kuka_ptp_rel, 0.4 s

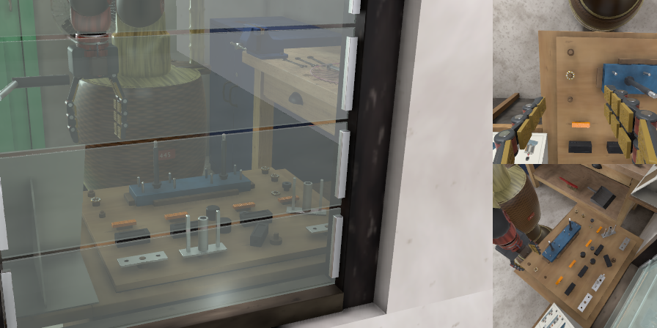R joints 29 9 30 103 0 39 -29, 466 -242 185, 0 0 -100, 0 100 0, 81. Torso joints 259. Base. Camera 1772 -566 596, -83 43 -34, 45 89 2

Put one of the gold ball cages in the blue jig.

PTP_REL {A1 1.30, A2 3.77, A3 3.07, A4 -0.67, A5 0.71, A6 -6.31, A7 -1.90}
GRIP(33.1)
